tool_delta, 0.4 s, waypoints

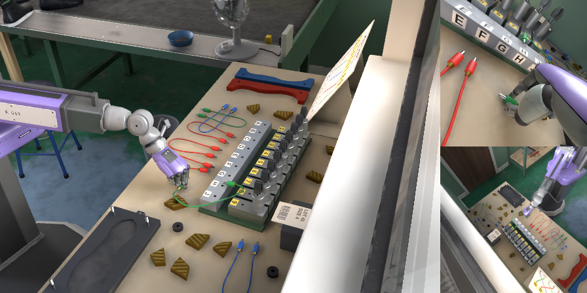R -162 948 1050, 2 100 3, 80 0 -60, 0, tips 15 38 121, 17 62 122, 7 32 71, -8 28 64, -17 31 56. Base. Camera 962, -3 61 79, 100 4 0

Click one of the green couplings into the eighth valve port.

R499501501500511500500t502516493i502484496m500500500r500500499l500500500 B500500500
